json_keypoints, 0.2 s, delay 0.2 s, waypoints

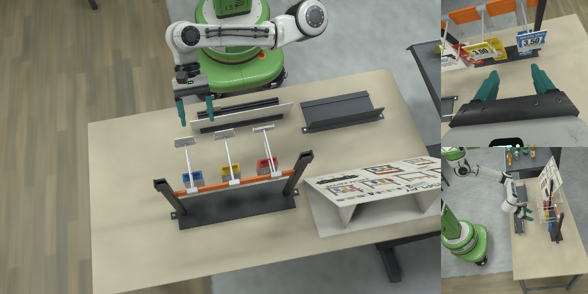R 794 -272 1002, 74 -1 -67, -1 -100 0, 68. Base. Camera 1240 -252 1842, -38 3 -92, 19 98 -5
{"arm": {"points": [705.2, -270.5, 1082.4, 794.7, -227.8, 1001.7, 793.5, -316.2, 1002.0]}, "base": [0.0, 0.0, 0.000]}

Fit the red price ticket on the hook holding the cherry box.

{"arm": {"points": [641.5, -238.2, 1023.7, 729.6, -194.8, 941.8, 728.8, -283.2, 941.8]}, "base": [-0.4, 0.3, 0.000]}
